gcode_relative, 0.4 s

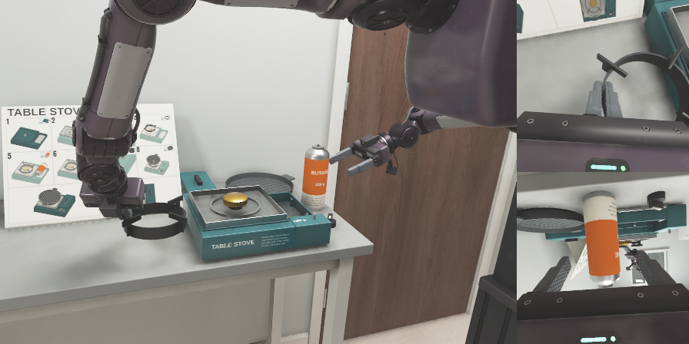R 523 -27 119, 0 93 -38, -100 0 0, 96. L 407 565 91, 61 -20 -77, -32 -95 -1, 3. Base. Camera -448 586 476, 89 -33 -33, -34 -94 4

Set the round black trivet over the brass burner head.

T2 G91 G1 X15.8 Y-67.5 Z59.6 A0.2 B-0.1 C1.1 S0.0
